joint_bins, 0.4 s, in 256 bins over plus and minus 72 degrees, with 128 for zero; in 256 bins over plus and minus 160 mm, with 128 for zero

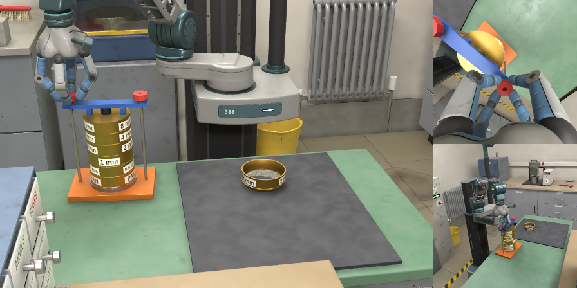R joints 106 -73 34 58 2 88 59, 405 -413 247, 0 0 -100, -7 -100 0, 26, tips 0 -23 157, 23 0 157, 0 23 157, -24 0 157. Torso joints 576. Base. Camera 1612 -211 707, -89 10 -45, 11 99 0

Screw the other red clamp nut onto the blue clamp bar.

130 126 128 128 129 127 215 18 128 128 128 128 128 128 128 128 128 128 128 128 130 128 128 128
